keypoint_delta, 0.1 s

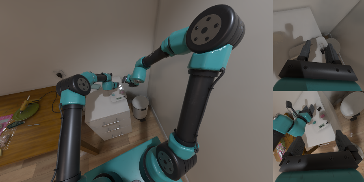R -59 508 537, -40 78 49, 90 44 3, 94. L -224 700 721, 20 62 76, 97 -5 -22, 46. Camera 1499, 0 75 66, 100 0 0

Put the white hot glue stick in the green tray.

R500500500 L482501501523493489527497503
